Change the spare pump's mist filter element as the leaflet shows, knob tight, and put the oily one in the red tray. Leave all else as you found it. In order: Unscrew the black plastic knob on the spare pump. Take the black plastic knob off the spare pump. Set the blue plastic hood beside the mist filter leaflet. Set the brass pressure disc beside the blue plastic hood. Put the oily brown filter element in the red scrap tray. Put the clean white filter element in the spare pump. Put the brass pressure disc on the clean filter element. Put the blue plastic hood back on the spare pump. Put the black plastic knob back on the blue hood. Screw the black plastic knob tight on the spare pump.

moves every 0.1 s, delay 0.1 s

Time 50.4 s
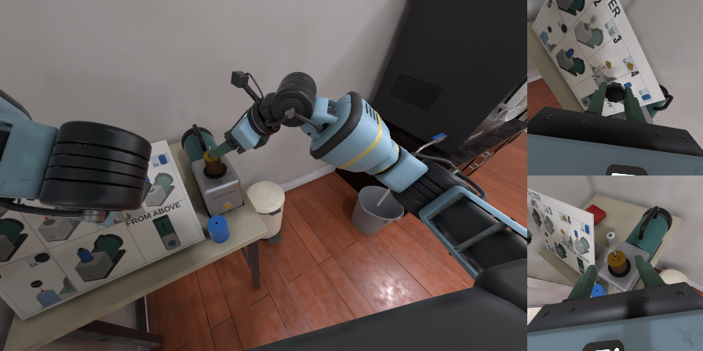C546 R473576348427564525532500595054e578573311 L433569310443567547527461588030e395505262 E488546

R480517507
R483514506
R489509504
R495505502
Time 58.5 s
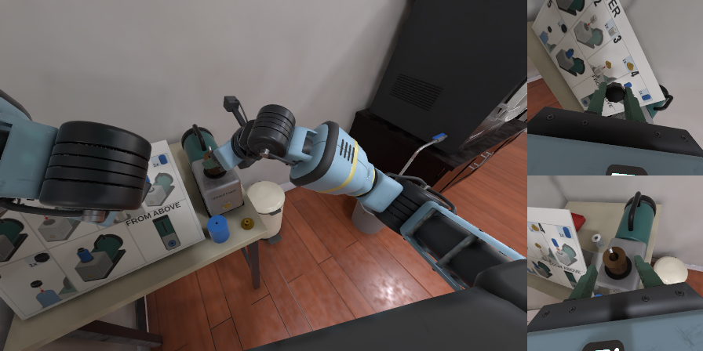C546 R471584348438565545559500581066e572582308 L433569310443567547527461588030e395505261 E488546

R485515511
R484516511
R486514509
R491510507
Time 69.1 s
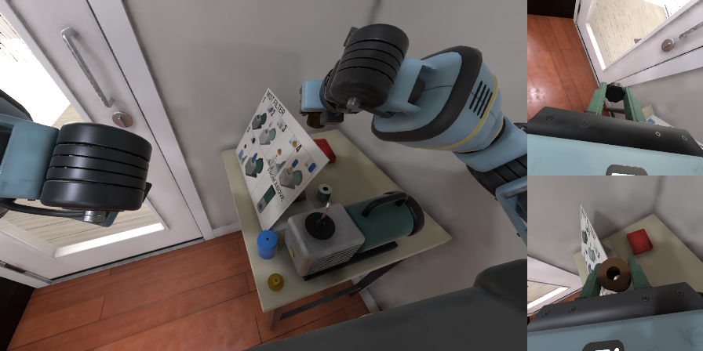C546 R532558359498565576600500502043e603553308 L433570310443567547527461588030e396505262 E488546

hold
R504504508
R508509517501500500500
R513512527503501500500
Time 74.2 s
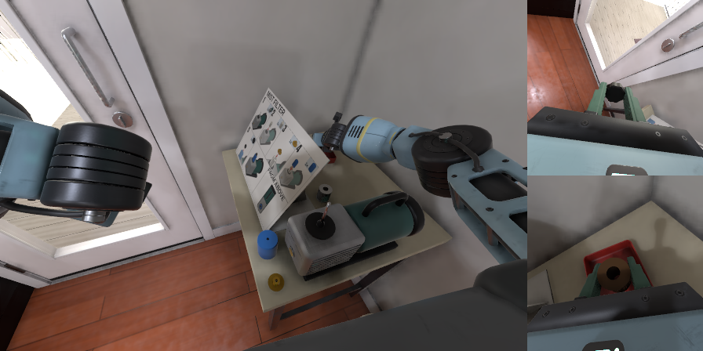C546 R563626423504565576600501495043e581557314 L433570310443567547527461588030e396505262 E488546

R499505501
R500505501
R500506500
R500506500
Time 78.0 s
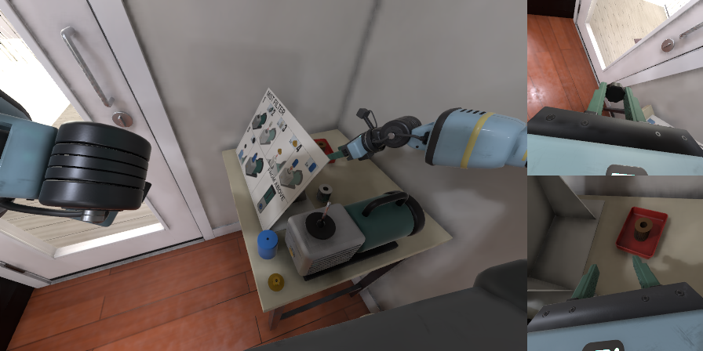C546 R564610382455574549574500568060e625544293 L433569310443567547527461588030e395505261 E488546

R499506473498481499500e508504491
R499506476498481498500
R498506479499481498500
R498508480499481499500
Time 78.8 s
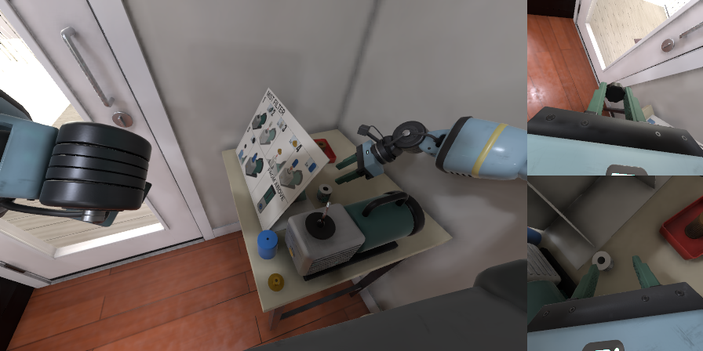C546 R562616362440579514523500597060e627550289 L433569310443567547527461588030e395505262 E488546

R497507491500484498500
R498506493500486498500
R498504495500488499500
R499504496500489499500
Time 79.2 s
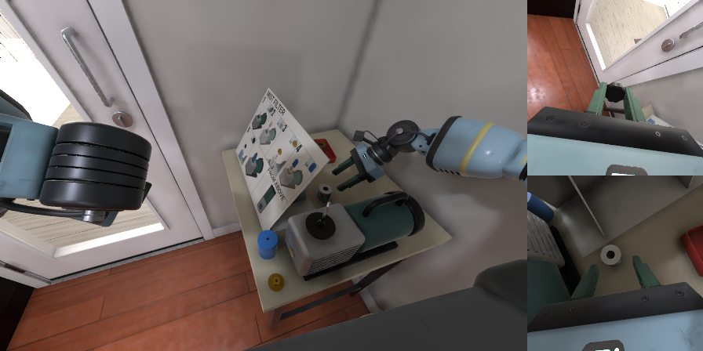C546 R561618359440580501502500600060e625551292 L433569310443567547527461588030e395505262 E488546

R499504497500490498500
R498503498500492498500
R499502499500494499500
hold
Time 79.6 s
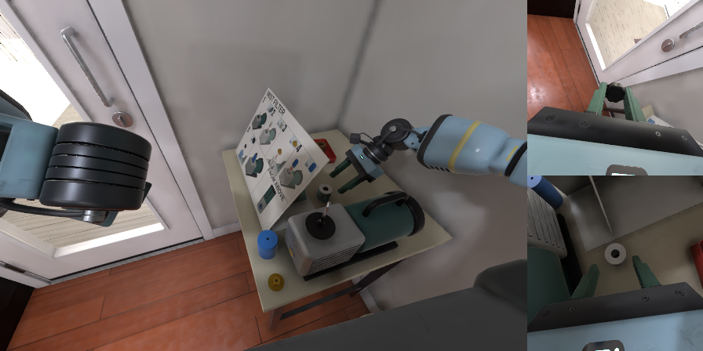C546 R561620357443582492486500599060e622552295 L433569310443567547527461588030e396505262 E488546

R500500500500499500500
hold
hold
R500500500
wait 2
R496506500500500500506
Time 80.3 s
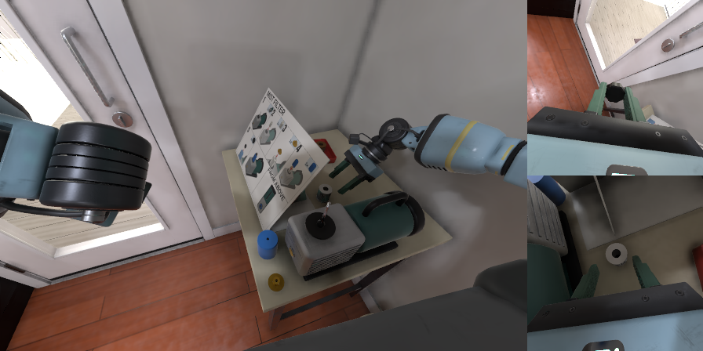C546 R561620357443582491484500599060e621552295 L433569310443567547527461588030e395505262 E488546

R490512500
R485518500e490505508
R483522499e489506508
R484522499
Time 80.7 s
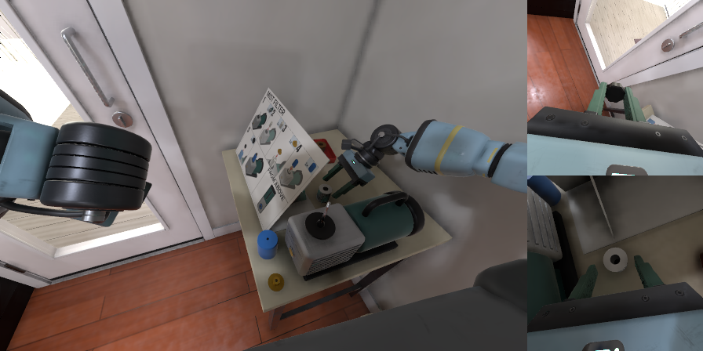C546 R556626357443582490484500599066e619554297 L433570310443567547527461588030e395506262 E488546

R487519498
R491514498
R493510499
R496505500
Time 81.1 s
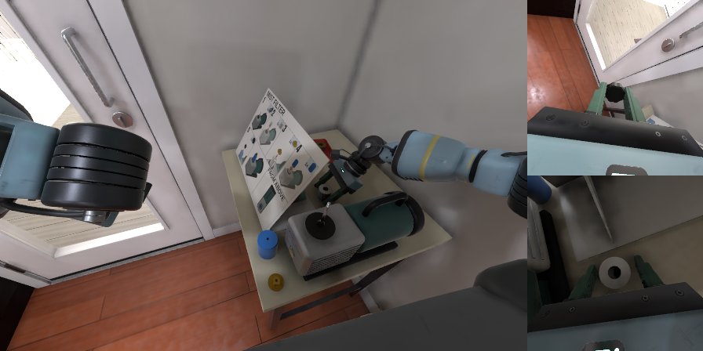C546 R550634356443582490484500599066e614558300 L433570310443567547527461588030e396505262 E488546

hold
R500500500
hold
R500500500500500500473
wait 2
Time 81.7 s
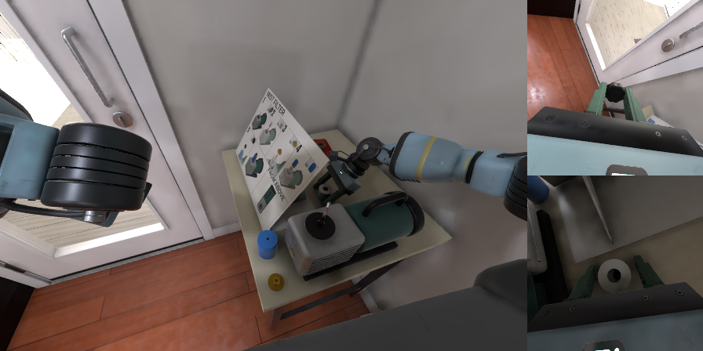C546 R550635356443582491484500599055e614558300 L433570310443567547527461588030e396505262 E488546

hold
hold
hold
R500498500500500500495
R500489500500501500500
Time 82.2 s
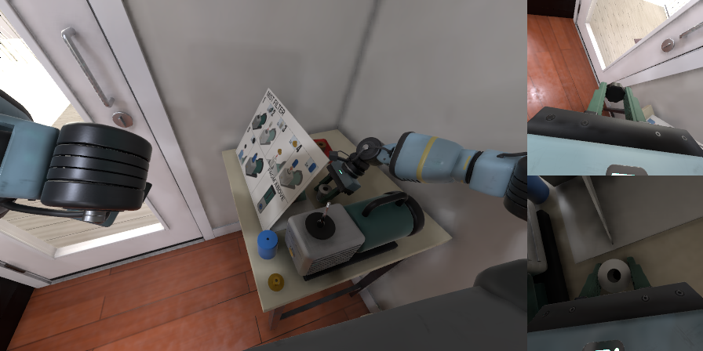C546 R550634356443582491484500599043e614558300 L433570310443567547527461588030e396505262 E488546

R500478500500503500500
R500466501500507500500
R498457503500510500500
R497451504500512499500e513473491
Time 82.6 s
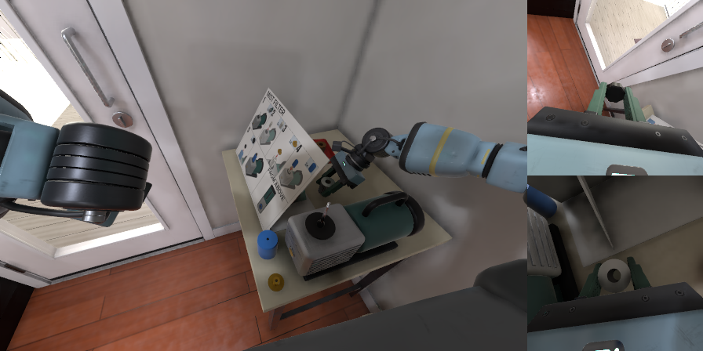C546 R550623357443582495491500600043e618554298 L433570310443567547527461588030e395505262 E488546

R496448503500514499500
R496447503499514499500
R496448503499514500500
R496448503500516500500
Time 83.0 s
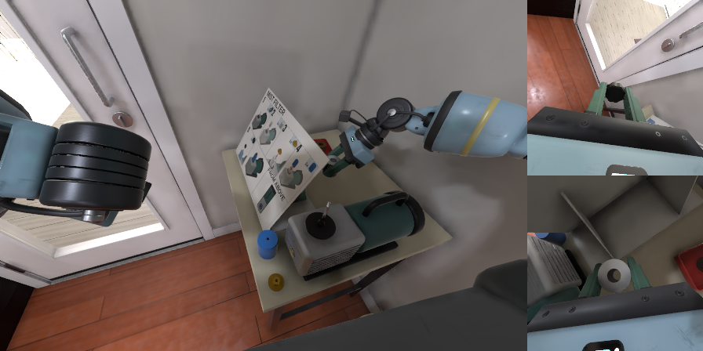C546 R548597358444582508515500599043e624541293 L433569310443567547527461588030e395505262 E488546

R495448503500516500500e506478492
R496452503500515501500e503479493
R497458502501514501500e502481494
R498470501500511500500
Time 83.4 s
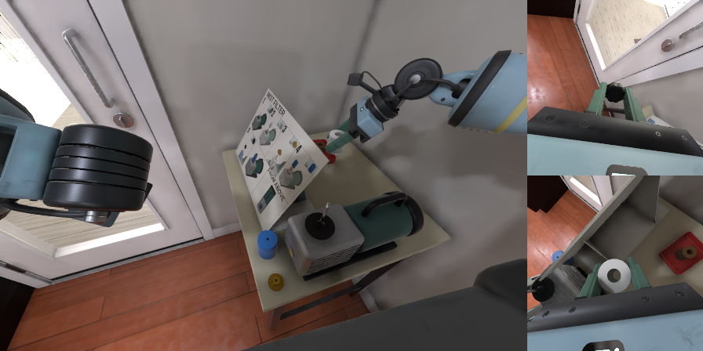C546 R546577360446582521537500593043e626532290 L433570310443567547527461588030e396506262 E488546

R498479502500507500500
R499490501500504500500
R500497500
hold
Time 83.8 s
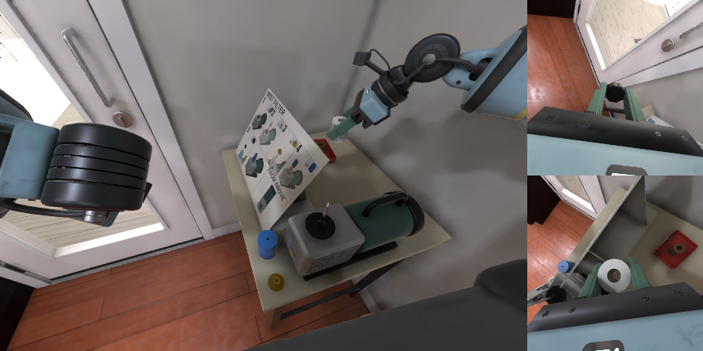C546 R546571360448582525544500590043e626530289 L433570310443567547527461588030e396505262 E488546

hold
B500501498
B500504493
B500508485
B500513476
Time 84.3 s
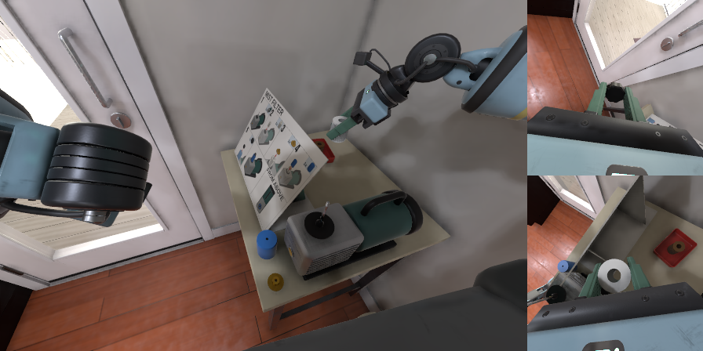C546 R545571360448582525544500590043e625530289 L433570310443567547527461588030e395505262 E488546

B501517468
B501521462
B501524456
B501527449
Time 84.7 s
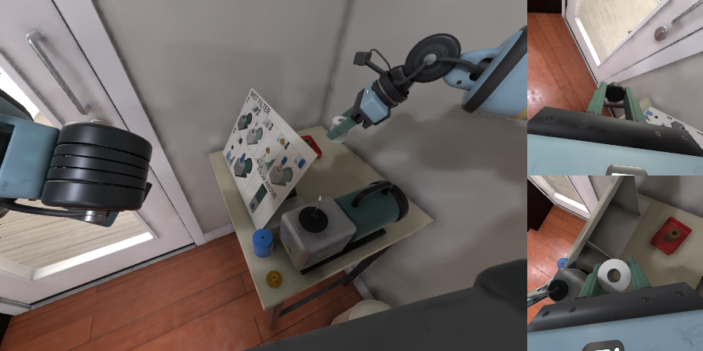C546 R545571360448582525544500590043e626530289 L433570310443567547527461588030e395505262 E488546

B502530443
B502533439
B503534435
B503536433
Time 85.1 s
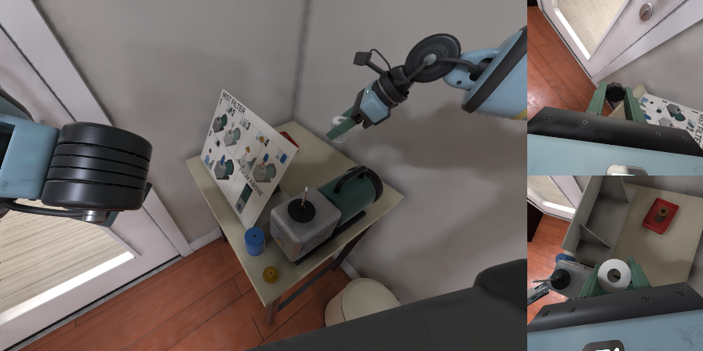C546 R546571360448582525544500590043e625530293 L433570310443567547527461588030e396505259 E488546

R500500501 B503537430
B502537429
B502537430
B503537431
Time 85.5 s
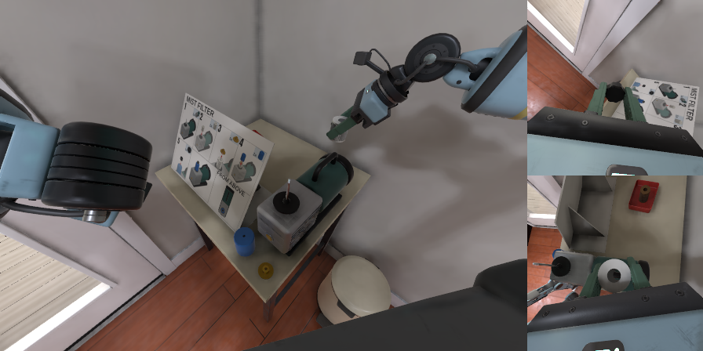C546 R545571360448582525544500590043e625530293 L433570310443567547527461588030e396505259 E488546

B503536432
B503535435
B502533439
B502530443
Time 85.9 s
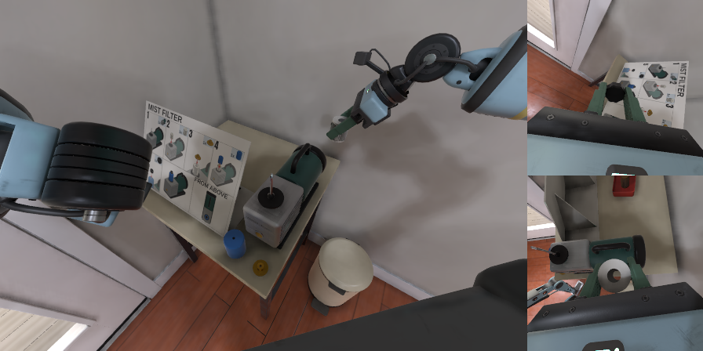C546 R546571360448582525544500590043e626530289 L433570310443567547527461588030e396505262 E488546

B501527448
B501524454
B501521461
B501517468
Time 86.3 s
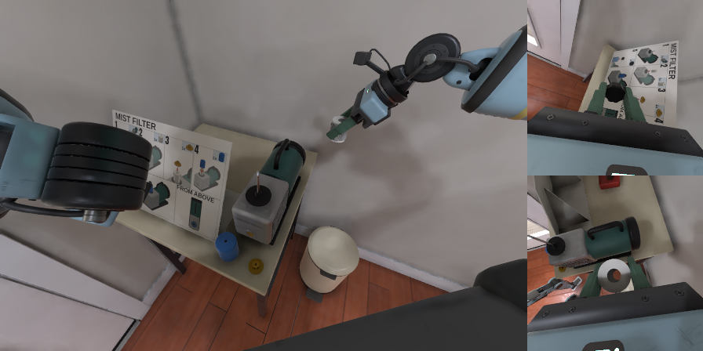C546 R546571360448582525544500590043e626530289 L433570310443567547527461588030e396505262 E488546

B500513476
B500509484
B500504492
hold
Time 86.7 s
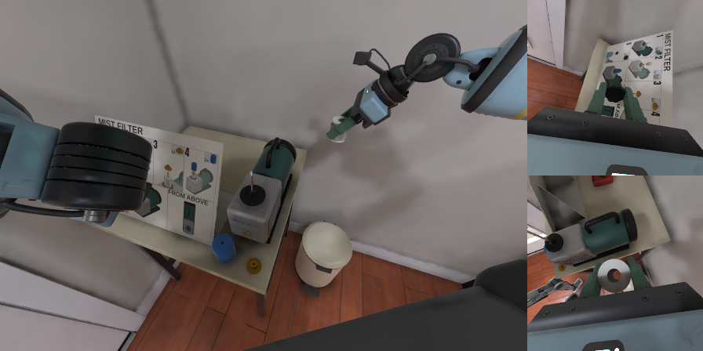C546 R546571360448582525544500590043e626530290 L433570310443567547527461588030e396505261 E488546

hold
hold
hold
R498500499
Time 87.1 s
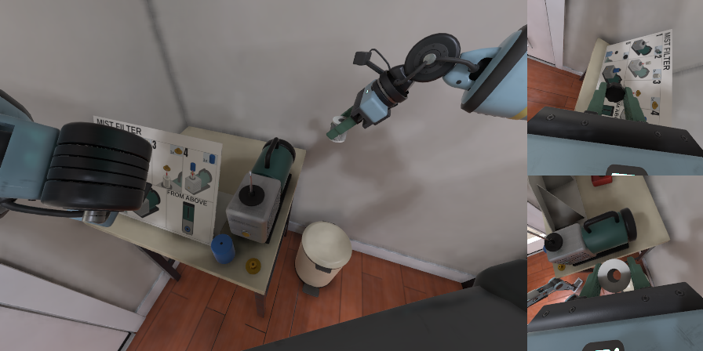C546 R545571360448582525544500590043e626530289 L433570310443567547527461588030e396505262 E488546

R491500495
R481501490
R470501484501500501500
R462501479
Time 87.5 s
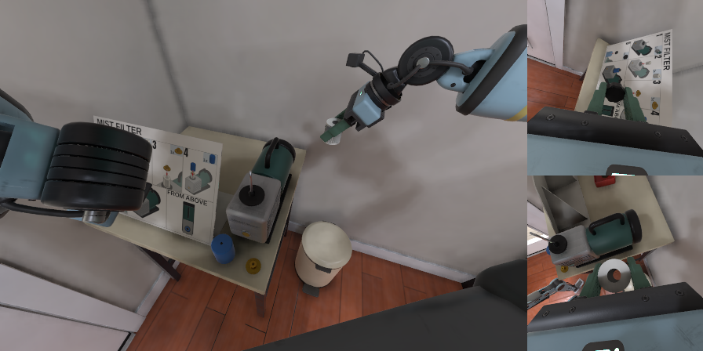C546 R540571357448582525544500590043e624529290 L433570310443567547527461588030e395505262 E488546

R457501476501500502500e485490511
R455500476e482486512
R454499475
R454498475500499501500
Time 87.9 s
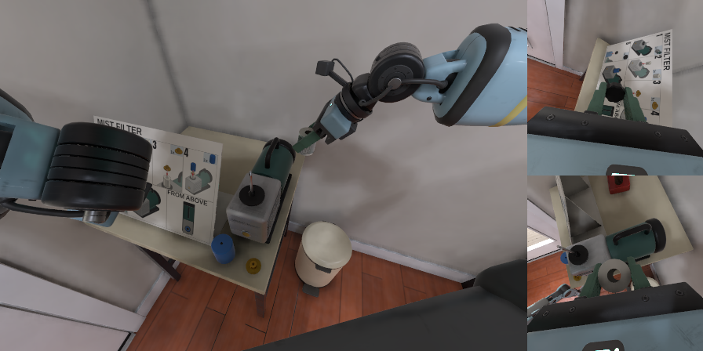C546 R518571345446580526544500590043e616524296 L433570310443567547527461588030e396506262 E488546

R454496475
R455496476499500500500e467482515
R459497478499500498500
R465498481
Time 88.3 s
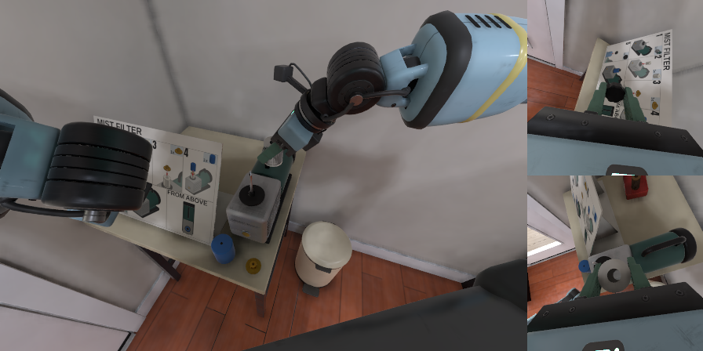C546 R501570336446580526544501590043e606519301 L433570310443567547527461588030e396506262 E488546

R475502486500500499500
R485505491
R493504496
R498501499499500500500
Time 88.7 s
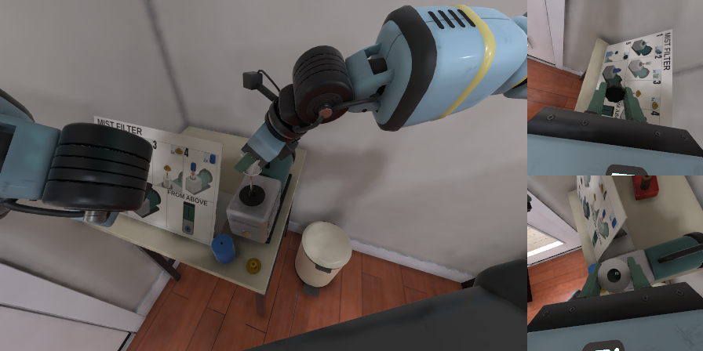C546 R491571331448581525544500590043e594515305 L433570310443567547527461588030e396506262 E488546

hold
hold
hold
R499509500
R498519500
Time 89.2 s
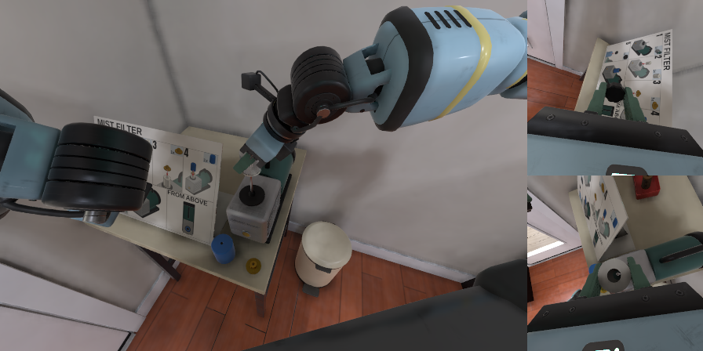C546 R491572331448581525544501590043e594515306 L433570310443567547527461588030e396506262 E488546

R499525500e496507504
R500528500
R500528499
R500527499
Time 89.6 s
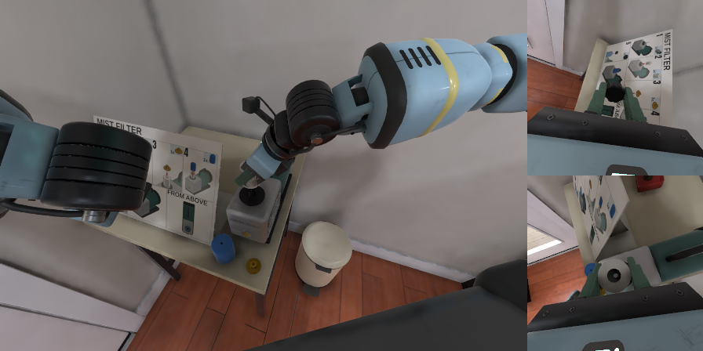C546 R490583331448582525544500590043e593518307 L433570310443567547527461588030e396505262 E488546

R500523500
R500517500
R500509500
hold
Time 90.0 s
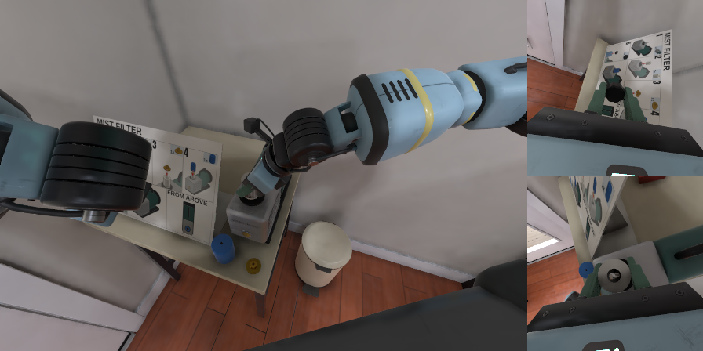C546 R490592330448582525544500590043e592524310 L433570310443567547527461588030e396505262 E488546

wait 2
R500501500
R500502500
R500504500
R500504500
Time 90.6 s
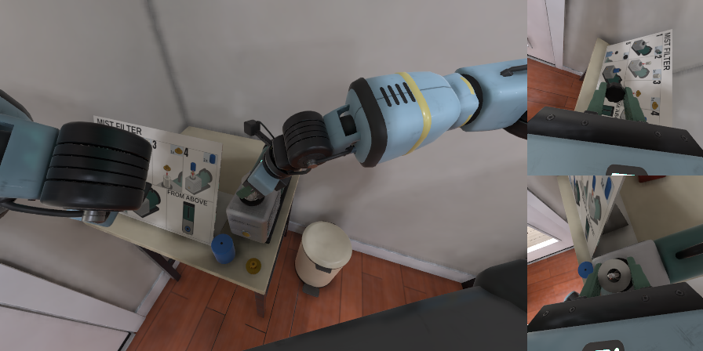C546 R490593330448582525544500590043e592525310 L433570310443567547527461588030e395505262 E488546

R500504500e500498500
R500506500
R500508500
R500500500
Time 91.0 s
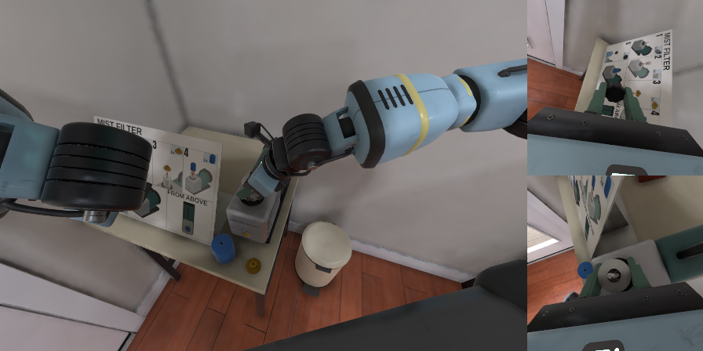C546 R490593331448581525544500590043e591525310 L433570310443567547527461588030e395506262 E488546

hold
hold
hold
hold
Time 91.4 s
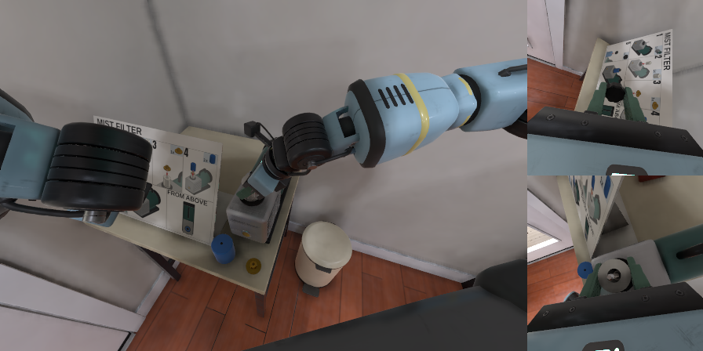C546 R490593331448582525544500590043e591525310 L433570310443567547527461588030e396505262 E488546

hold
R500501500
R500502500
R500503500
hold
R500504500
hold
R501504500
hold
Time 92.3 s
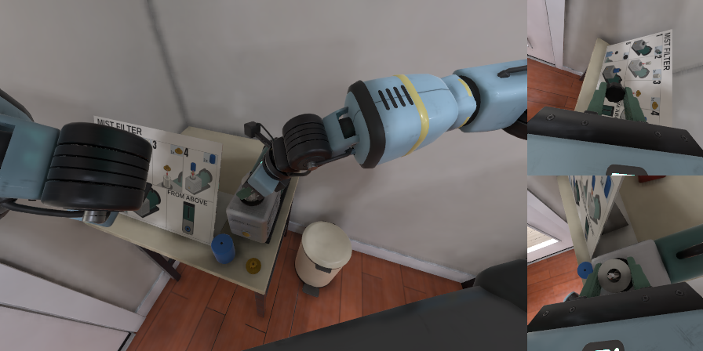C546 R490593331448581525544500590043e591525310 L433570310443567547527461588030e395506262 E488546

R500504499
R499504499
R499504500
R500504501
hold
R499503501
R500504501
R501504501
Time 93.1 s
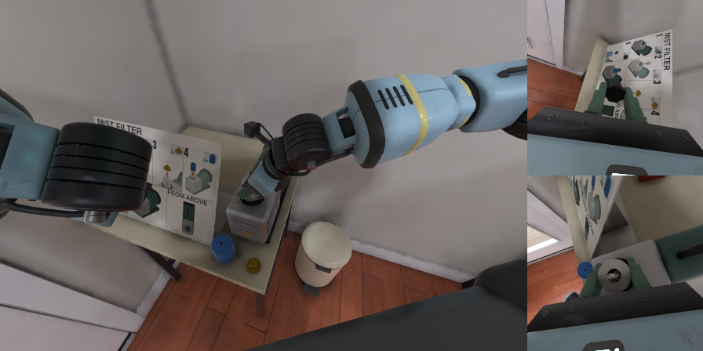C546 R490593331448581525544500590043e591525310 L433570310443567547527461588030e395506262 E488546

R502504501
R502504500
R501504499
R502504499
R502504498
R500504498
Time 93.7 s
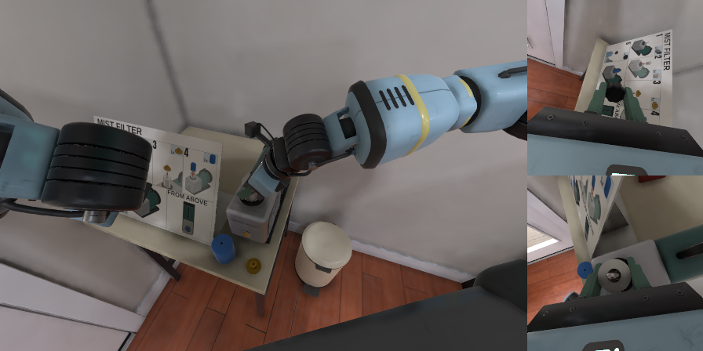C546 R490593331448581525543500590043e592525310 L433570310443567547527461588030e396505262 E488546

R499504498
hold
R498504497
R497504498
R496504498
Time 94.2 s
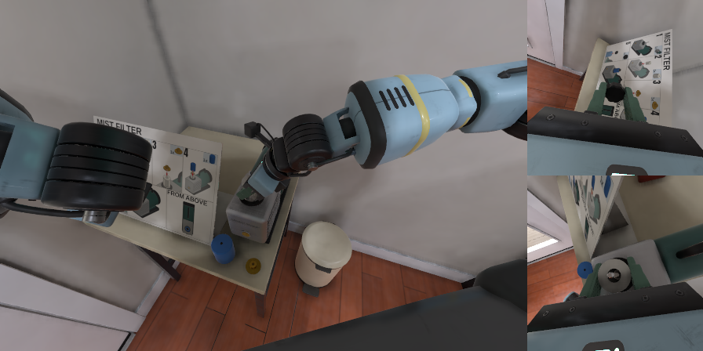C546 R490593330448581526544500590043e591525310 L433570310443567547527461588030e395505262 E488546

R496504499
hold
R496504500
R495503500
R496503501
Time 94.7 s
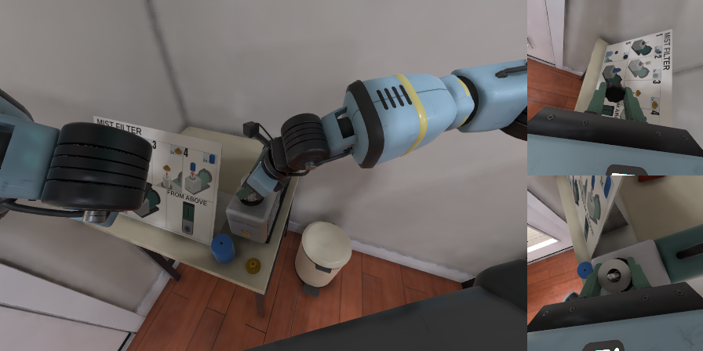C546 R490593331448582525544500590043e591525310 L433570310443567547527461588030e395506262 E488546

hold
R498504502
R499504501
R500504501
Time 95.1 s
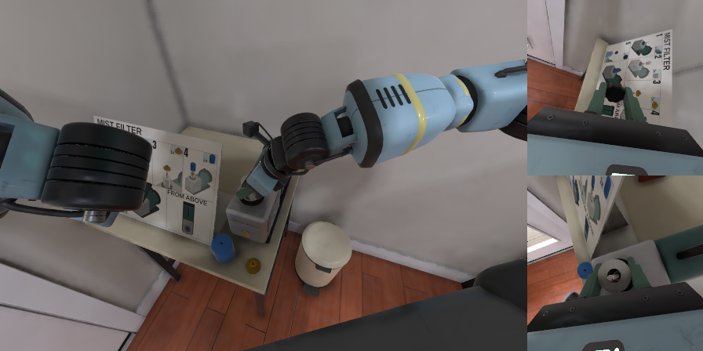C546 R490593331448582525544500590043e591525310 L433570310443567547527461588030e395506262 E488546

R501504500
R502504500
hold
hold
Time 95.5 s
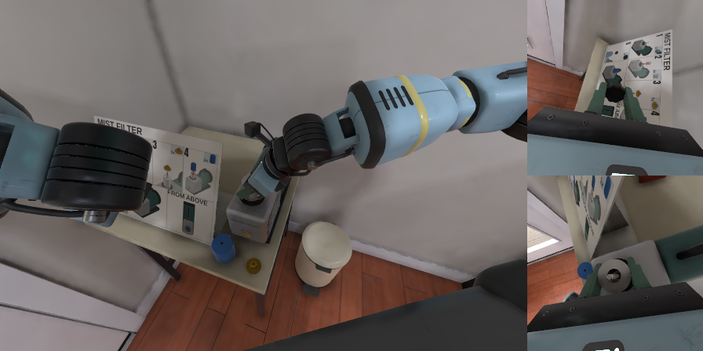C546 R490593331447581525543500590043e592526310 L433570310443567547527461588030e396505262 E488546

R500504501
R500505501
hold
R501505500
hold
R501505501
R502505500
R503504500
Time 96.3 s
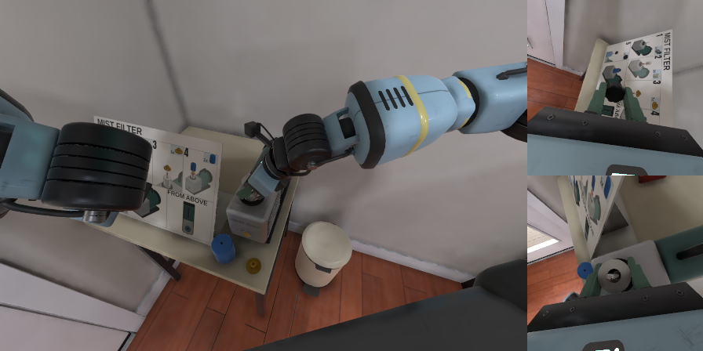C546 R490593331447581525543500590043e592526310 L433570310443567547527461588030e396506262 E488546

R503504499
R503505499
R503505498
R503504497
hold
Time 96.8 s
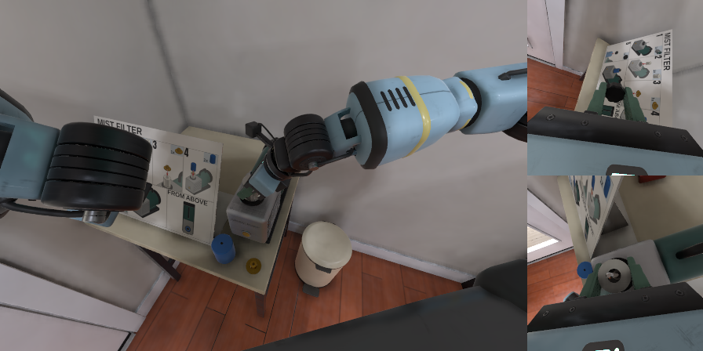C546 R491593331447581526543500590043e593526310 L433570310443567547527461588030e396505262 E488546

R503505495
R503505494
R503505494
R500500500500500500500
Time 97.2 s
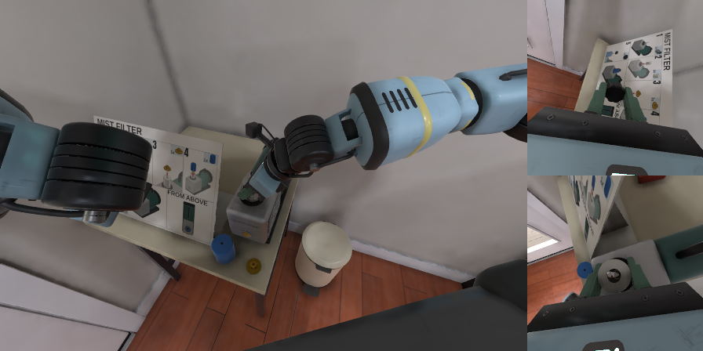C546 R491593330447581526544499590043e593526310 L433570310443567547527461588030e396505261 E488546

hold
hold
hold
hold
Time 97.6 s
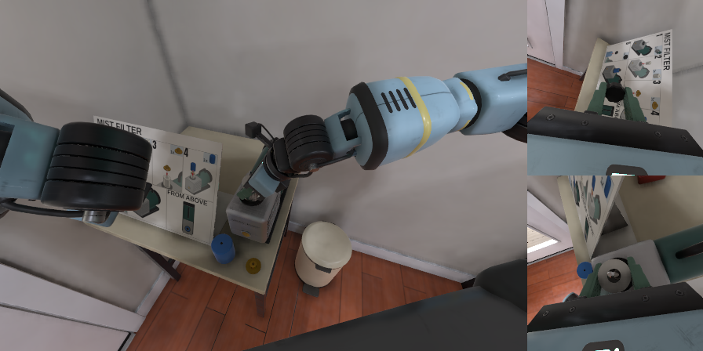C546 R490593330447581526544499590043e592526310 L433570310443567547527461588030e396505262 E488546

R501501500
R501503500
R501505500
R501508500
R500500500
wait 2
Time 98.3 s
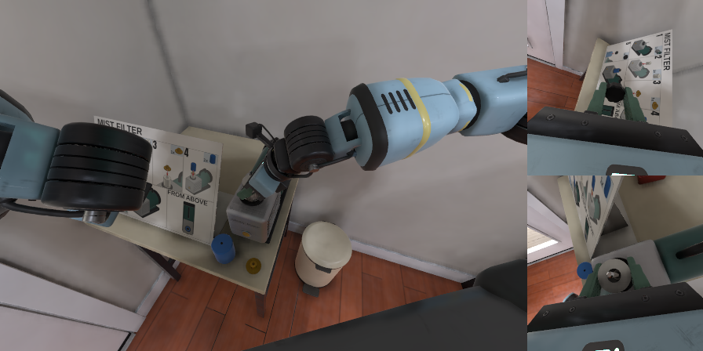C546 R490593331447581526544499590043e593526310 L433570310443567547527461588030e396506262 E488546

hold
hold
hold
R501500500500500500519
hold
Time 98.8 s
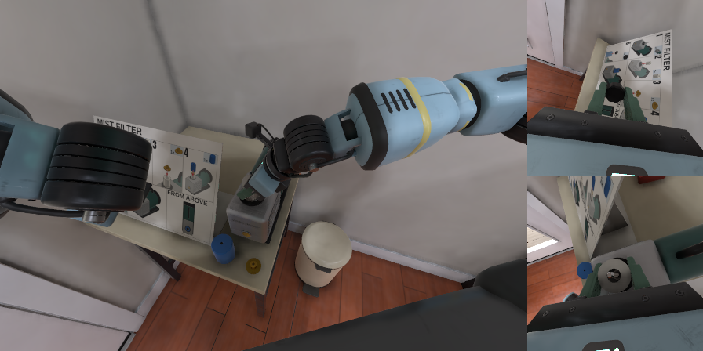C546 R490593331447581526544499590043e593526310 L433570310443567547527461588030e396505262 E488546

hold
hold
R501498499
R506491497
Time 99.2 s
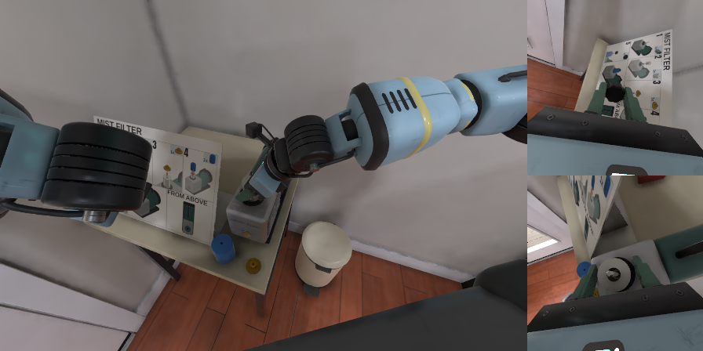C546 R491593330447581526544499590062e593526310 L433570310443567547527461588030e396505262 E488546

R511483494500499500500
R515478491500498501500
R518479488501496503500
R520488484502493505500e531501484
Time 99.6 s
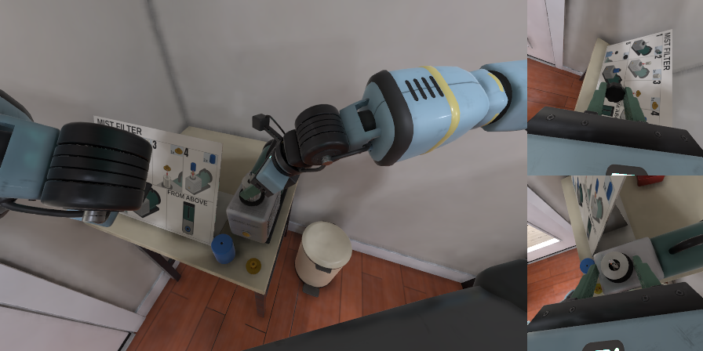C546 R495587328446580526542499591062e598524307 L433570310443567547527461588030e396505262 E488546

R519500480502492506500e532507484
R518516476502491506500
R517528473502491506500
R514535473501492507500
